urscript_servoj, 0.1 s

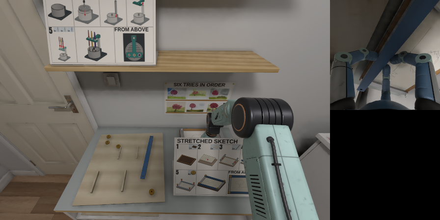R joints 3 50 85 -1 40 -4, 569 -39 48, 1 -2 -100, 100 2 1, 24, tips 0 -24 133, 13 12 130, -13 11 130. Torso joints 307. Base. Camera 56 211 771, 78 1 -63, 1 -100 0
servoj([0.0603, 0.8653, 1.4790, -0.0159, 0.6906, -0.0631])
rq_move(212)
set_thumb([0.000, -0.024, 0.133])
set_index([0.013, 0.012, 0.130])
set_middle([-0.013, 0.011, 0.130])
set_torso([0.307])
set_base([0.000, 0.000, 0.0000])

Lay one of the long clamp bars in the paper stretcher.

servoj([0.0628, 0.8812, 1.4742, -0.0381, 0.6793, -0.0486])
rq_move(239)
set_thumb([0.000, -0.018, 0.129])
set_index([0.012, 0.007, 0.128])
set_middle([-0.012, 0.007, 0.129])
